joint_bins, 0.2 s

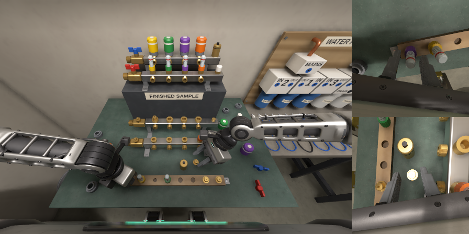R joints 73 53 -110 120 85 -42 -43, 293 -93 856, -13 51 -85, 97 26 1, 38. L joints 69 56 -112 141 51 -77 67, 222 182 855, 0 0 -100, -42 -91 -1, 37. Torso joints 462. Base. Head 0 50. Camera 117 0 1330, 64 0 -77, 0 -100 0

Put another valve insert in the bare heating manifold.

128 127 127 139 90 125 187 89 128 128 128 128 128 128 128 87 128 128 128 128 128 128
